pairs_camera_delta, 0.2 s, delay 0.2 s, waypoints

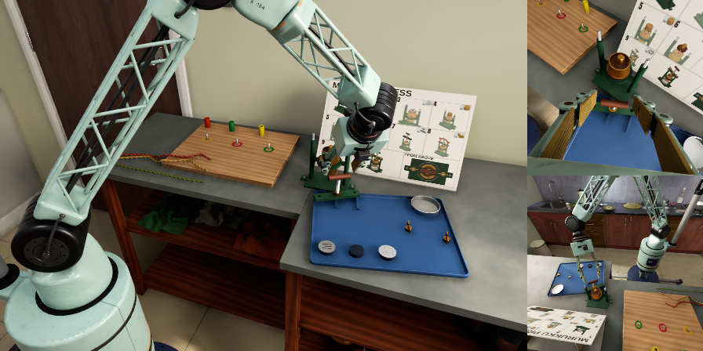R 241 -28 1190, -6 38 92, 99 -10 10, 84. Base. Camera 806, -3 -82 -57

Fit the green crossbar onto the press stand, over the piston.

position x=+1 y=+22 z=+16 rotation rx=+0.1 ry=+0.3 rz=+0.1 | base forward=+0 left=-1 turn_left=+0.0
